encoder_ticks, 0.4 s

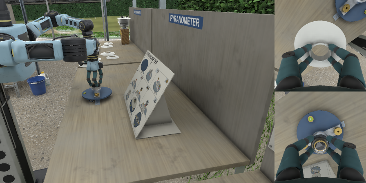R joints 90 14 -96 94 -90 83 -160, 425 17 90, -1 0 -100, 50 87 0, 30, tips 19 -23 131, 19 23 131, -19 24 131, -19 -25 131. L joints 122 60 -119 117 -77 82 -87, 423 241 166, 0 0 -100, -76 -65 0, 40, tips 20 28 130, 19 -28 131, -19 -28 131, -19 28 131. Torso joints 723. Base. Camera 369 -1072 498, 25 88 -41, 96 -28 -3
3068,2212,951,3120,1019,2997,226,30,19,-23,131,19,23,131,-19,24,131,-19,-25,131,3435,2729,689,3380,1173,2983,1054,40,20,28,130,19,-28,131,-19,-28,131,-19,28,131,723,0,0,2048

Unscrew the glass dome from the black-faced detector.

3068,2214,951,3123,1019,2998,326,33,19,-25,131,19,26,131,-19,27,131,-19,-27,131,3435,2730,689,3380,1173,2983,1054,25,19,3,121,16,10,114,-22,10,113,-22,-10,114,723,0,0,2048
